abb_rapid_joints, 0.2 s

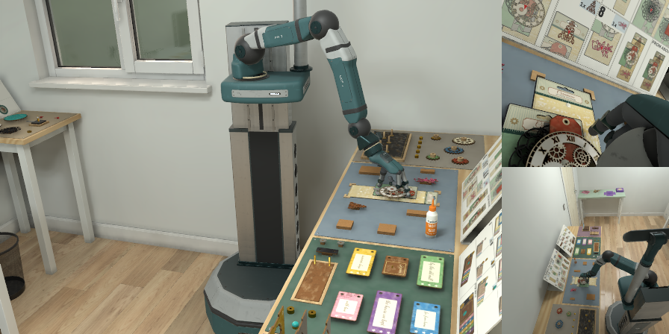R joints -62 67 97 -22 13, 315 528 23, -10 9 -99, 62 79 1, 71, tips 15 -12 123, 15 105 124, 6 43 74. Torso joints 776. Base. Camera 2049 464 807, -90 -22 -37, -21 97 -6
MoveAbsJ [-62.0,66.9,96.5,-21.8,12.6], vmax, fine, tool0;
g_MoveTo 71.0;
Set_thumb [14.8,-11.8,123.1];
Set_index [15.1,105.1,123.9];
Set_middle [6.3,43.4,74.0];
Set_torso [776.1];
Set_base [0.0,0.0,0.0];

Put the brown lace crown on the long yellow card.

MoveAbsJ [-62.3,63.8,99.2,-21.3,12.9], vmax, fine, tool0;
g_MoveTo 71.3;
Set_thumb [14.9,-12.4,122.9];
Set_index [15.1,105.8,124.1];
Set_middle [6.3,43.5,73.4];
